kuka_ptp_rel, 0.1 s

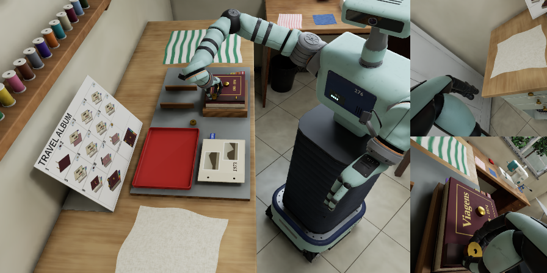R joints 103 81 -96 95 -124 151 -43, 414 -379 1014, 0 0 -100, -97 -23 0, 18, tips 14 24 104, 20 54 105, 5 54 105. L joints 104 84 -57 108 123 -109 85, 497 259 1205, 0 0 -100, -100 0 0, 81, tips 13 10 103, 18 -89 104, 3 -90 105. Torso joints 224. Base. Camera 903 391 1798, -32 -58 -75, -82 56 -8

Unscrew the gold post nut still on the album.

R: PTP_REL {A1 2.97, A2 0.44, A3 -2.76, A4 4.83, A5 -3.14, A6 -2.96, A7 -6.80}
R: GRIP(2.8)
